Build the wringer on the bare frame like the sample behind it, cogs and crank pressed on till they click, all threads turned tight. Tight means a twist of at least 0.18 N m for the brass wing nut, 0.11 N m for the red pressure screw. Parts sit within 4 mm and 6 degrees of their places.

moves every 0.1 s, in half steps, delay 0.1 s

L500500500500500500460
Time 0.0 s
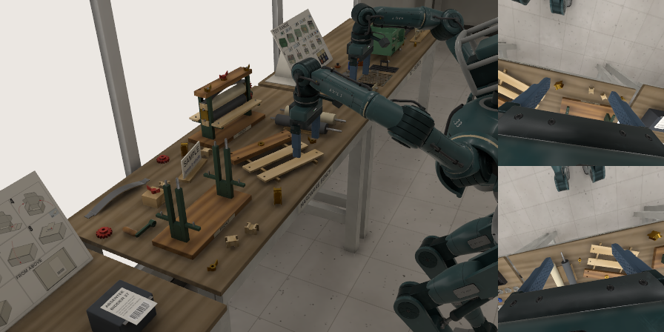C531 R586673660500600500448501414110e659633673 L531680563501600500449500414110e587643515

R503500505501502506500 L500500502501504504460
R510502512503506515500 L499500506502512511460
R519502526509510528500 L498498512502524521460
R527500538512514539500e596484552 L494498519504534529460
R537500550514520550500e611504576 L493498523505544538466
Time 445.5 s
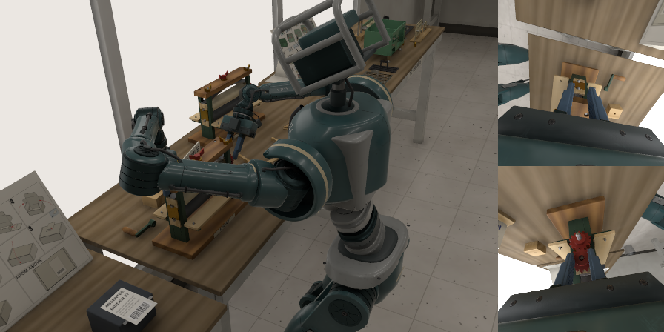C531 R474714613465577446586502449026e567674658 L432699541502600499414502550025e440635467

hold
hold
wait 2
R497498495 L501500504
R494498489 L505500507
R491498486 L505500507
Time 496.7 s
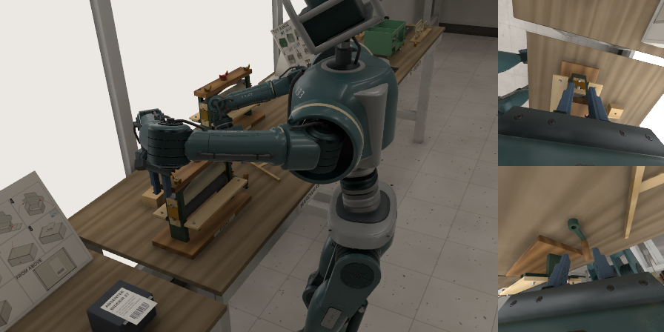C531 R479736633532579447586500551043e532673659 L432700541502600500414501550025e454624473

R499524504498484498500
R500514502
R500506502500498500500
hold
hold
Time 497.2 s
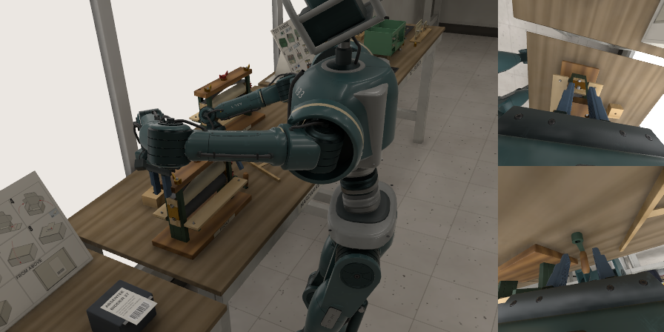C531 R478741634539577450580499561043e527674656 L432700541502600500414501550025e454624473

hold
hold
R498514502
R497528504
R498530502
R498524500
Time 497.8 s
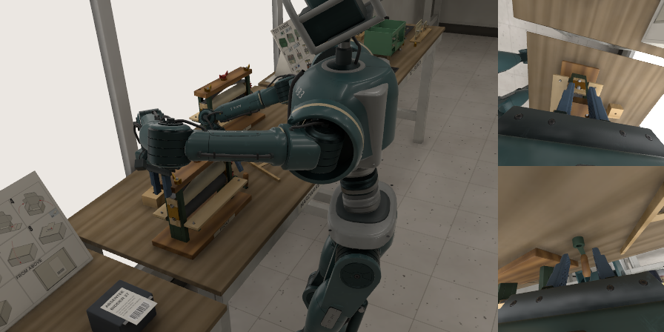C531 R478744634539577450580499560043e526676653 L432700541502600500414501550025e454624473

R500516500
R500510502500500500460
R500504500500500500460
R500502500500500500460
R500500500500500500467
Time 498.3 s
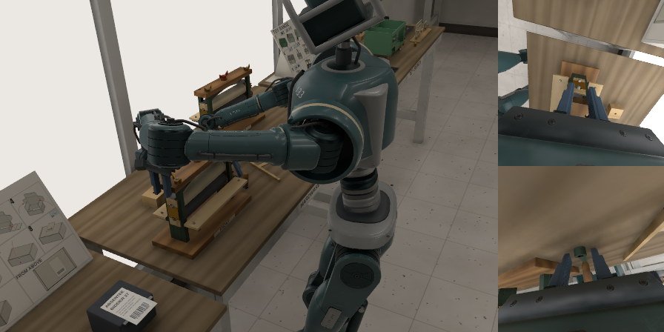C531 R478748634539577450580499560029e525676652 L432700541502600500414501550025e454624473

R500500500
hold
R500496500
R500482500
R500466500
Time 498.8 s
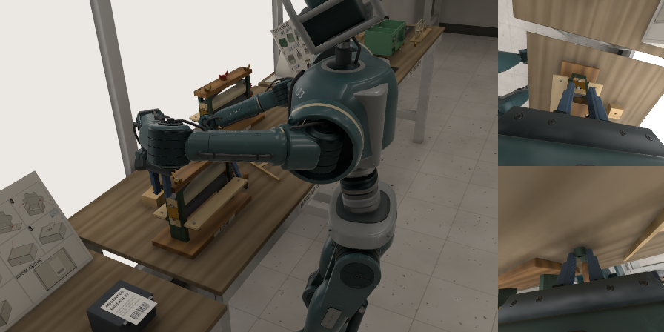C531 R478747634539577450580499560021e525676653 L432700541502600500414501550025e454624473

R500462500
R500466500
R500476500
R500488500
R498494500
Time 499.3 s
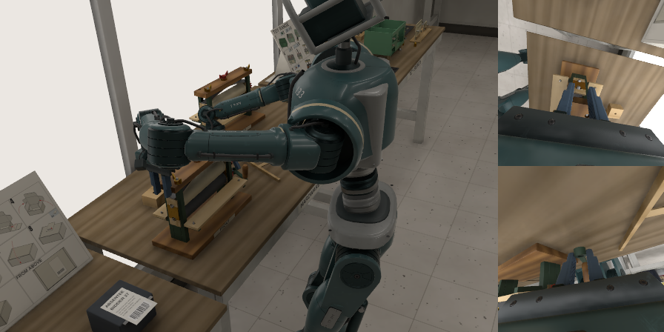C531 R478739634539577450580499560021e527673656 L432700541502600500414501550025e454624473

hold
hold
hold
R502500498496496507500
R503498496495490515500
